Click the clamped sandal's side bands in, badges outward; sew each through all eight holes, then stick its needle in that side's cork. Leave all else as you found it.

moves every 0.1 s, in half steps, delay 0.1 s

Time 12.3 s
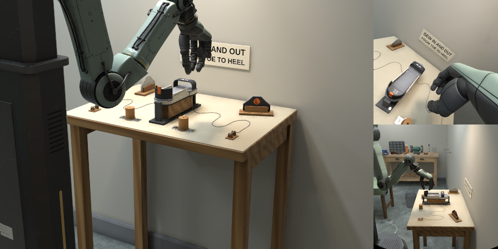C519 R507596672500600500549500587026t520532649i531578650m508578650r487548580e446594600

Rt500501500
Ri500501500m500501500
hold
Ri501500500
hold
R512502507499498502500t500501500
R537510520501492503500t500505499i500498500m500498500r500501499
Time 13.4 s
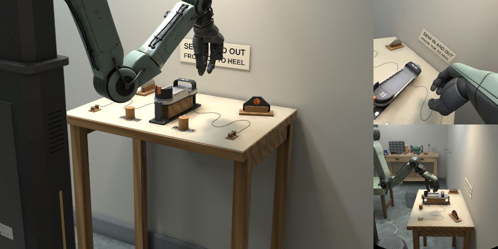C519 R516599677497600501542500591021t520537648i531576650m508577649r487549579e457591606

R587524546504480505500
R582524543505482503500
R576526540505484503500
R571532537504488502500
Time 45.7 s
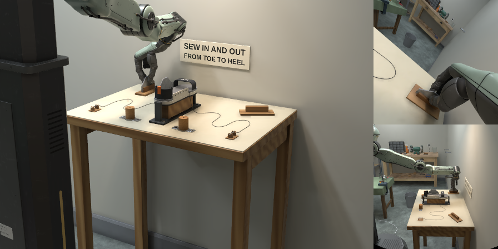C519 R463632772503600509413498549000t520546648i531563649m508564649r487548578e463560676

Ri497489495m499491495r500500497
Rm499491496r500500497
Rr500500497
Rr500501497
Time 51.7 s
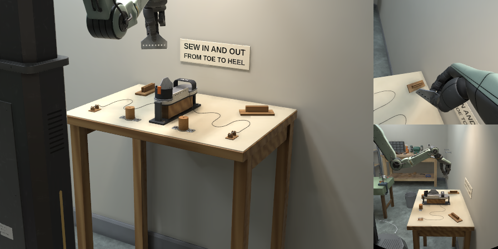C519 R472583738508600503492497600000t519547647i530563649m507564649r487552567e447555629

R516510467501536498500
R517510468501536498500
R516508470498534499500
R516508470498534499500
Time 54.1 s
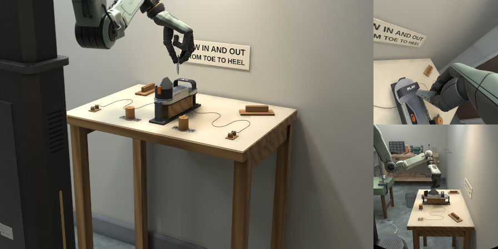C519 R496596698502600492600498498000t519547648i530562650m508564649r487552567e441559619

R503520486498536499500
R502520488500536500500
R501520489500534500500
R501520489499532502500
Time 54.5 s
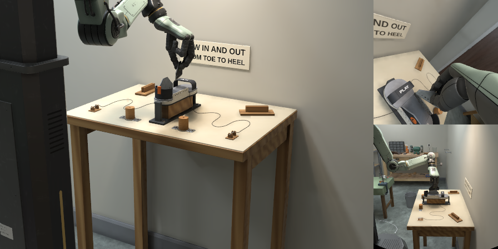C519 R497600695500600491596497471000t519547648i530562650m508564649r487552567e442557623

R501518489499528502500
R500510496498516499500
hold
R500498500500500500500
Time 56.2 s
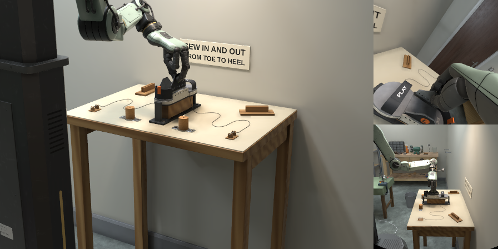C519 R495610693513598488583483447000t519547648i530562650m508564649r487552567e441555629

R505510496
R504514497
R503514499503500504500
R503510499503500506500t503520492i498488494m499493497
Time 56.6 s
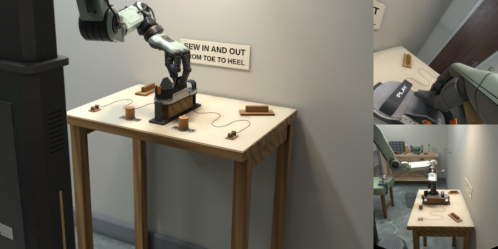C519 R497613692513599488583483447000t519547648i530562650m508564649r487552567e441555628

hold
R500500500502498501500
hold
hold
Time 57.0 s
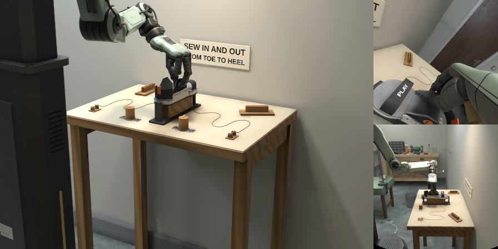C519 R497614692510599490584486447000t519547648i531562649m508564649r487552567e442556628

R503502499503500506500t504523490i496486494m499491495
R506504497508500511500t504526489i496485494m499489495
R506506497506500510500i495485493
R504508497503500506500
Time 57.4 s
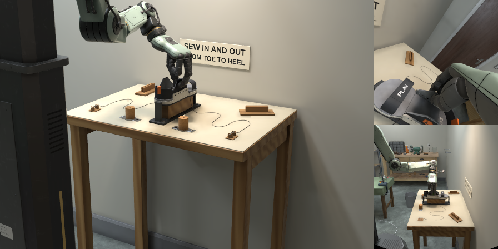C519 R497615692506600493584491447000t519547648i531562649m507564649r487552567e443556626

R501512498503500504500i496484493
R500518500
R500522500
R500524500t505527488i495487494m500488493
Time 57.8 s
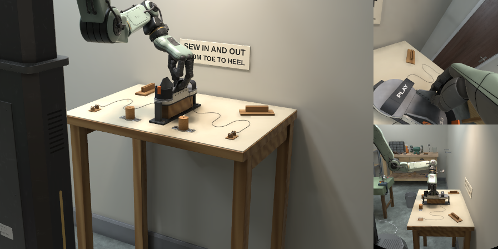C519 R498615692502600495584495447000t519547648i532562649m507564649r487552567e443556626

hold
hold
R500522500
hold
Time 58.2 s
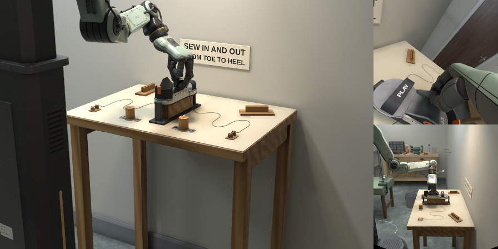C519 R497616692503600495584495447000t518547648i529562649m508563648r487552567e443556626

hold
R500514500
R500506500
R500500500
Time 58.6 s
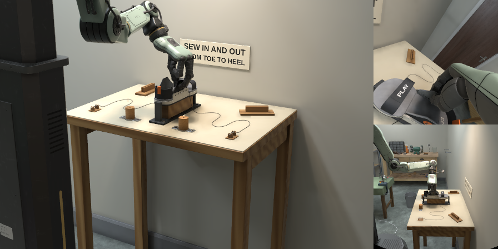C519 R497616692502600495585495447000t518547647i529562649m509563648r487552567e443556626

R500496500
R500496500
R500496500
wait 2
R500498500
R500500500t503521492i499490496m499491496
Rt501507498i500496499m499497499
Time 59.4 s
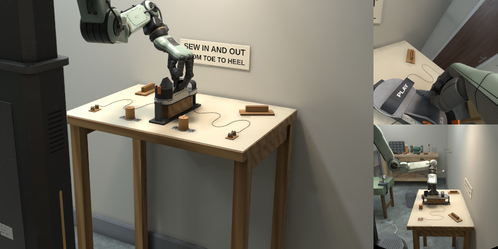C519 R497615692502600495585495447000t519547648i529562649m509564648r487552567e443556625

Rt500499500i499500500m500501500
Ri499501500
R500502500m500501499
Rt500500499i500501500
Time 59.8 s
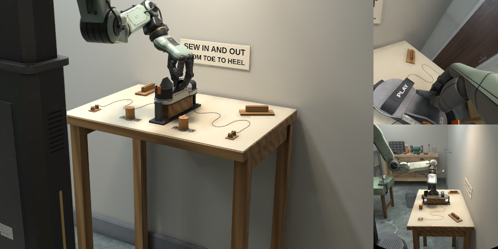C519 R497615692502600495585495447001t518544648i529564650m509565649r487552567e443556625

Rt500498500i500503500m500503500
Rt501493500i500512501m500508501r500499503
Rt501491501i501510500m500509501r500499506
Rt501494501r500499506
Rt500498501r500499507
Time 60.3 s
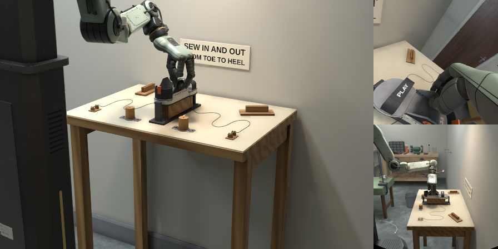C519 R497615692502600495585495447015t519539648i530573650m509572649r487551570e443556625

Rr500499506
Rt500501500r500498505
hold
hold
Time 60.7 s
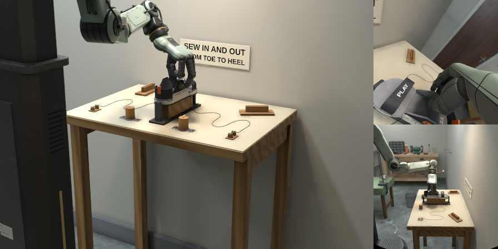C519 R497615692502600495585495447019t519537649i530575650m509575649r487549578e443556625

R500476500r500500501
R500454500
R500446500
R500450500
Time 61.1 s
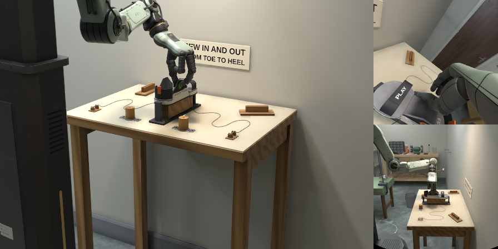C519 R497610692502600495585495447019t519537649i530575650m509575649r487548580e443556625

R500470500
R500490500
hold
hold
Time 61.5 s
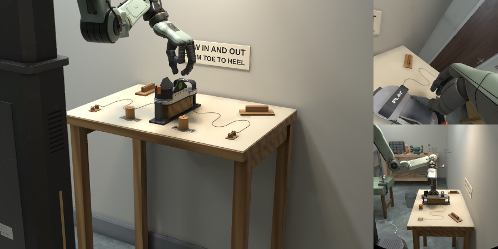C519 R497603692502600495585495447019t519537649i530575650m509575649r487548580e443556626

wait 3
Rt500499500i500503501
Rt500488502i499515503m499493495
Rt500471503i498530503m498479473
Rt500462501i494538500m499479455
Rt500463497i491534496m500489453
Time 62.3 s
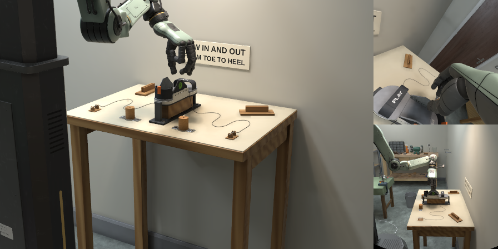C519 R497603692502600495585495447034t519525651i530590653m507565641r487548580e443556626

Rt500476495i493521495m501496471
Ri495509497
Rm501499494
Rt500498500
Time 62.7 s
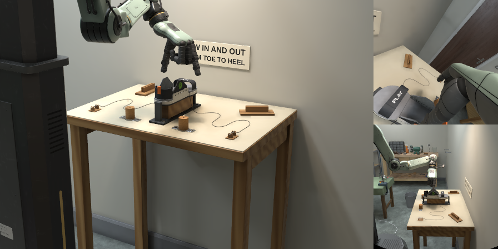C519 R497603692502600495585495447080t519489648i521624649m507552594r487548580e443556626

hold
Rt501502501
R481502501503502499500t500510501i499496501
R451506503507502499500t500513501i500493501
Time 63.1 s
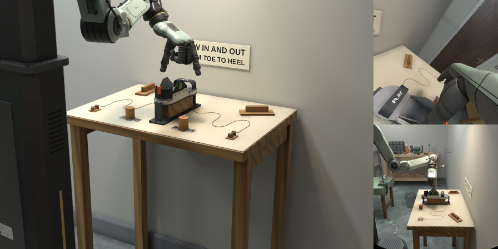C519 R497603692502600495585495447083t519487647i520625648m508552590r487548580e443556626

R420510504511502497500t500513500i500491501
R401512505516502495500t500511500i500490501
R396512507516504495500t500511500i500490500
R396514507515504497500t500511500i500489500
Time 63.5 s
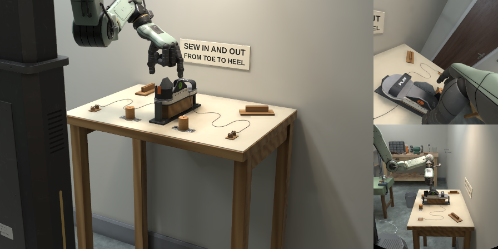C519 R482605693505600503584498445062t520503648i520615650m508552590r487548580e437559620

R399518509514504499500t500511500i500490500
R403524510513504501500t500511500i500490500
R408530513511502501500t500511500i500489500
R413536516508502502500t500509500i500489500
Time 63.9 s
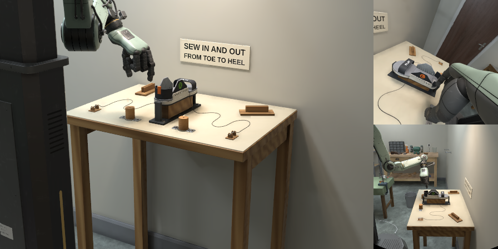C519 R459609695508599514582502442042t520516649i520601650m508552590r487548580e431560616

R420544520505502503500t500508500i500489500
R430550523503502504500t500508500i500489500
R435554526500502504500t500509500i501489500
R438554525t500509500i501489500
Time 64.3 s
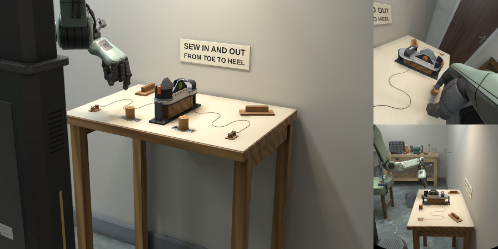C519 R442619699508598518581505441024t519527649i520587650m508552590r487548580e426559619

R444550524499500506500t500509500i501489500
R449546522t500499500i500498500
R466532516500502504500t500508498i501491498m500500498r500500498
R485512506t499500500i500498500m500501500r499500500
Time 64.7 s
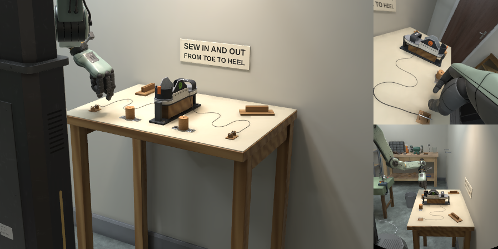C519 R429630704505598517580506440009t520536649i521576650m508552590r487548580e421555628

Rt500503500i500497500
Rt500501501i500500501r500500501
Rt501504499i501496499
Rt502516495i503484495m500499497r500500497
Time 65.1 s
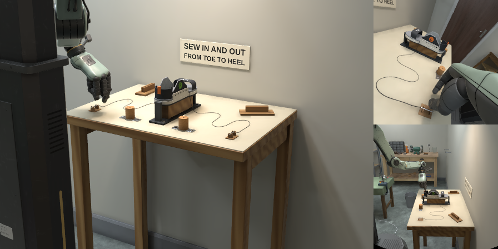C519 R427632705504598517579507440005t519538648i521572650m508553590r486548580e420555630

Rt500501500i500501500m500499500r500500501
Rt500505499i500496499m500500499r500500499
Rt499493503i498508503m500500501r500500502
R501500498t500499500i500500501r500501500
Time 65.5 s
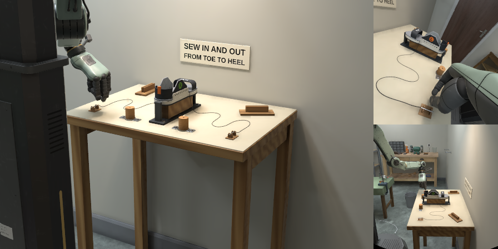C519 R427632705504598517579507440000t520545647i522567649m508552589r486548579e420555630

Rt500496501i499505501r500500501
hold
Rt500498501
R498502504497500501500
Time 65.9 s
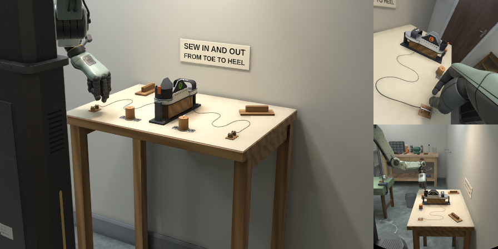C519 R427632705504598517579507440000t520542648i521570650m508552589r486548580e420555629

R486510513491498504500
R474518522486498508500
R471524523485500510500
R479524518486500508500
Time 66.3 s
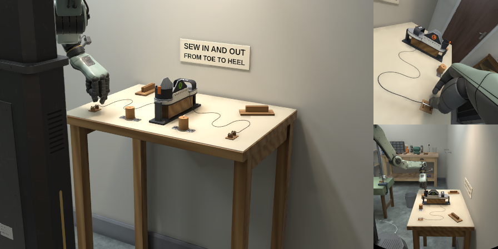C519 R425633706502599513580506440002t520541649i521571650m508552589r486548580e418551636

R490522510
R496518503
R499510497
hold
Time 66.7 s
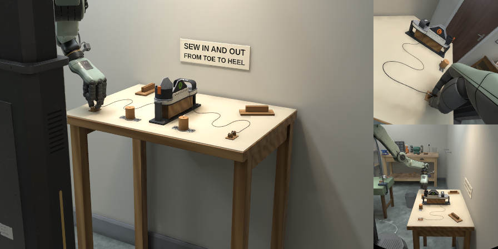C519 R421639709498600505580505440002t520541649i521571650m508552589r486548580e416544646

hold
hold
hold
Rt500504500i500498501
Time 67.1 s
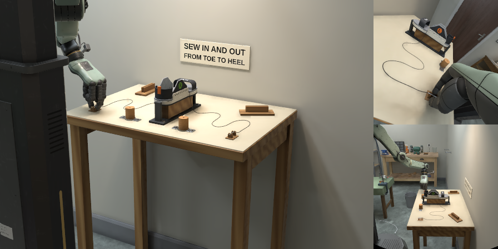C519 R421640709497600506580505440002t520541649i521571650m508552589r486548580e416544646

R500500500t500505500i500497501
Rt500505500i501495500
Rt500505500i501493500
Rt500505500i501493500
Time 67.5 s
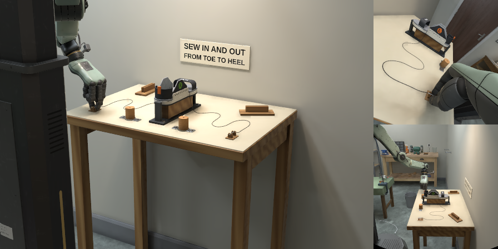C519 R421640709497600505580505440000t520545649i522569651m508552589r486548580e415544646

Rt500503500
Rt500504498i501494497m500500499r500500499
Rt501505498i501493497m500500496r500500496
Rt501507498i501493498
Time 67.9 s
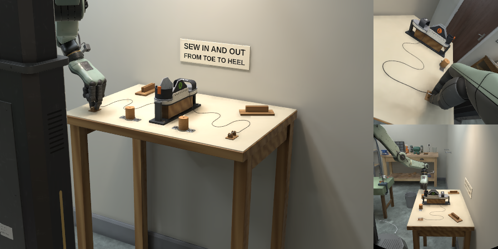C519 R421640709497600506580505440000t519547649i522565651m508552589r486548580e415544646

Rm500500496r500500496
Rm500500496r500500497
Rm500500496r500500497
hold
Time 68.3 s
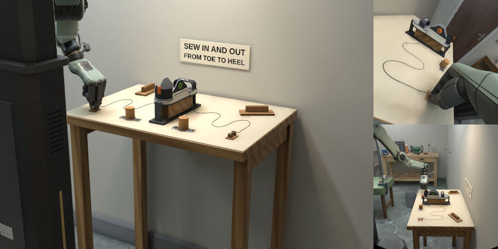C519 R421640709497600506580505440000t519547649i522565651m508552583r486548574e415544646

R503494499m500501498r500501498
R503482499
R509474500498490499500
R521472503496476498500
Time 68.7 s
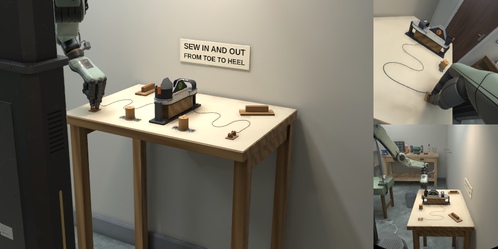C519 R421638709497600506580505440000t519547649i522565651m508553580r486549572e416545645

R533474502497468496500
R536476501497464496500
R535478503497464496500
R538482505498464495500
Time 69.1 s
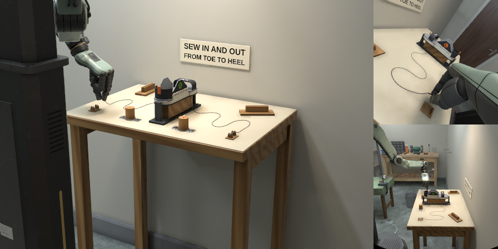C519 R428631710498600502593502462000t519547649i522565651m508553580r486549572e419551637

R542484507498464495500
R542486507497464496500
R541486509497464496500
R541488509498464495500
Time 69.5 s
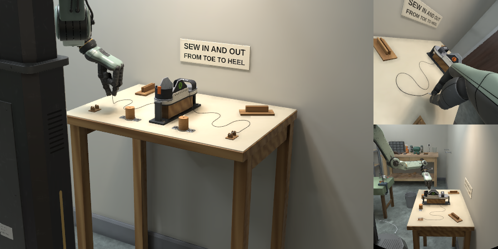C519 R437628711501600500599499489000t519547649i522565651m508553580r486549572e423555628

R541490509500464496500
R542490507499464497500
R544490508497464496500
R544490508497464496500
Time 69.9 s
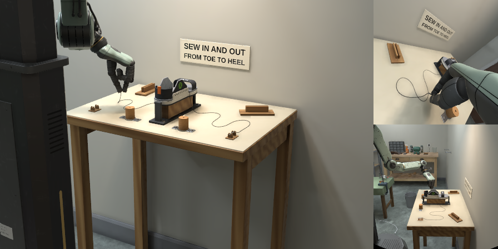C519 R446625713503600499598497517000t519547649i522565651m508553580r486549572e427559621

R544492508497464496500
R543492505498464495500
R543490505500464496500
R545490506499464497500
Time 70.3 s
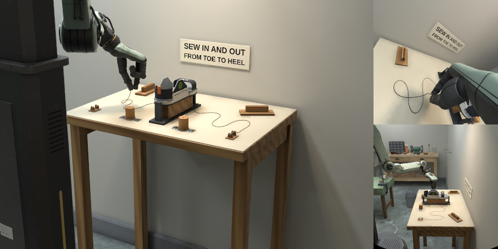C519 R456623715507600498590495544000t519547649i522565651m508553580r486549572e430561614

R545492504497464496500
R548492504497464496500
R551496498499466497500
R554500493499468497500
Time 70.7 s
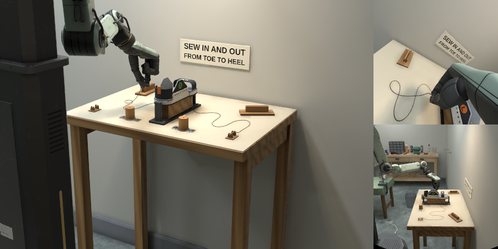C519 R467621717509600498574494567000t519547649i522565651m508553580r486549572e433562609

R553502486499474497500
R549506481499480497500
R540508481501486498500
R532504483501494498500
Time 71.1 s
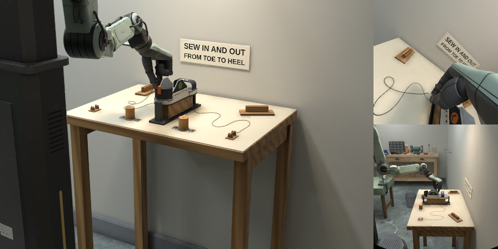C519 R477622714511599499561494579000t519547649i522565651m508553580r486549572e436563604

R520502488
R507500495
R501500498
hold
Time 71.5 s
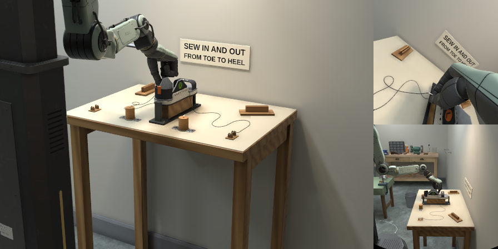C519 R482622712512599500559493580000t519548649i522565651m508553580r486549572e436563602

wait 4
R502500496
R507500492499502497500
R507500492
R505498496
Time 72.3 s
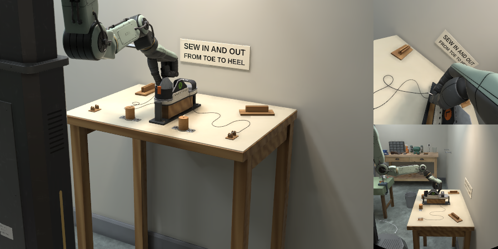C519 R483622711513599499559493580000t519548649i522565651m508553580r486549572e436563602

R503498499500502500500
hold
R500500500
hold
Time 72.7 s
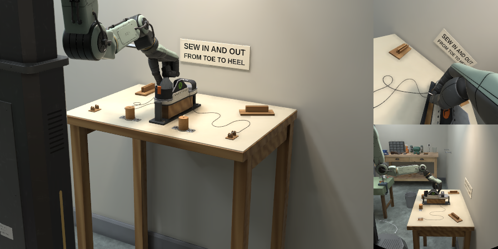C519 R483622710513599499560493579000t519548649i522565651m508553580r486549572e436563602

hold
R504500497497500496500
R507500495497500494500
R506500497497500494500
R504500497495500493500
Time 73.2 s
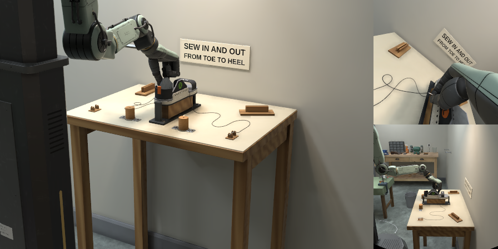C519 R484622710515599498560492579000t519548649i522565651m508553580r486549572e436563602

R503500499493500492500
R500500500495500493500
R500500500498500495500
hold
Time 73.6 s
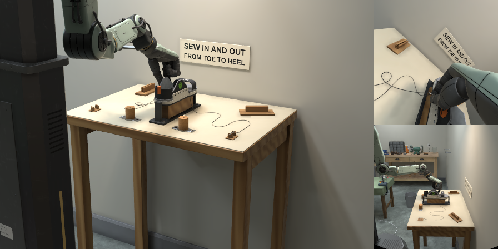C519 R485622709521598494560492580000t519548649i522565651m508553580r486549572e436563603

hold
hold
hold
Rt501506498i501493498r500501499
Rt501503499i501496499m500499502r500500501
